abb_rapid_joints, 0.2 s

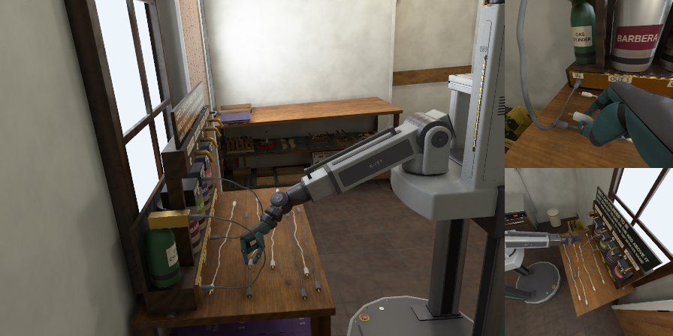R joints -2 67 69 58 -34 -22, 674 159 74, 4 65 -75, 100 -4 2, 0, tips 18 38 121, 16 64 122, 7 32 70, -8 28 65, -17 31 56. Torso joints 686. Base. Camera 620 1231 798, 2 -94 -34, -100 1 -8
MoveAbsJ [-2.3,67.2,68.6,58.2,-33.8,-22.0], vmax, fine, tool0;
g_MoveTo 0.0;
Set_thumb [18.1,37.5,121.2];
Set_index [15.9,64.5,122.2];
Set_middle [6.9,32.3,70.4];
Set_ring [-8.0,28.2,64.9];
Set_little [-16.9,30.6,56.3];
Set_torso [685.8];
Set_base [0.0,0.0,0.0];

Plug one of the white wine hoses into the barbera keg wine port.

MoveAbsJ [-3.3,70.3,77.6,46.2,-28.2,-4.4], vmax, fine, tool0;
Set_thumb [18.6,44.6,118.6];
Set_index [16.4,55.9,120.7];
Set_middle [6.9,32.2,70.0];
Set_ring [-8.1,28.3,63.3];
Set_little [-16.5,30.5,56.7];
